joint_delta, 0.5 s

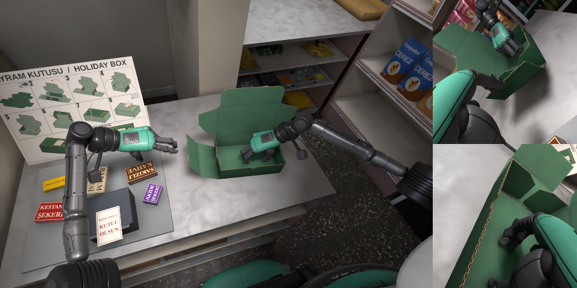R joints 46 37 -54 87 78 -61 -44, 496 -93 16, 1 -1 -100, 25 97 0, 47, tips 15 16 124, 23 78 125, 6 78 125, -10 40 66, -21 39 60. L joints 48 38 -27 61 102 -88 -96, 551 242 108, 17 -33 -93, 11 94 -32, 96, tips 15 12 123, 23 -105 125, 6 -106 126, -10 -40 66, -22 -39 59. Torso joints 284. Base. Camera 148 205 696, 54 -21 -81, -29 -95 5

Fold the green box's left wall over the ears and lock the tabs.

R489494498481505514477484t498507500i500498501m501499501r500501499l500500500 L401463525587506605491463t500476501i500523501m500522500r500500500l501500500 B500500500
